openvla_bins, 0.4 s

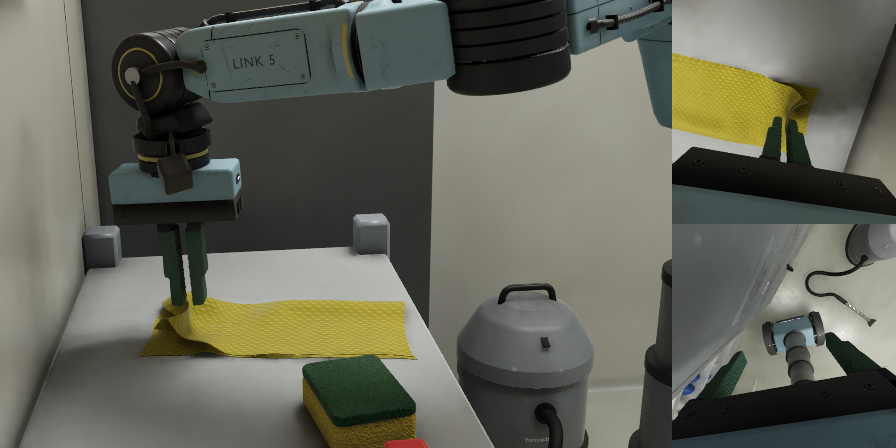R 205 -221 1325, 1 96 29, 61 -24 76, 110. L -139 63 853, 6 96 29, -100 4 6, 8. Camera 1314, -1 -96 -29

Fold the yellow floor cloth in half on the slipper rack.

128 128 128 128 128 128 255 122 129 127 128 130 124 92
